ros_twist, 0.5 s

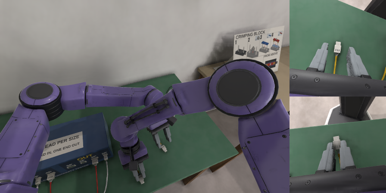R 253 36 30, -45 -25 -86, -49 87 0, 15. L 382 -54 51, -43 -30 -85, -57 82 0, 42. Base. Camera 128 8 612, 67 5 -74, 8 -100 0

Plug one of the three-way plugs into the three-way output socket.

right_twist: {linear: {x: -0.001, y: 0.002, z: 0.000}, angular: {x: 0.00, y: 0.00, z: 0.00}}
right_gripper: {position: 0.000}
left_twist: {linear: {x: -0.001, y: 0.002, z: 0.000}, angular: {x: 0.00, y: 0.00, z: 0.00}}
left_gripper: {position: 0.043}
cmd_vel: {linear: {x: 0.000, y: 0.000}, angular: {z: 0.000}}
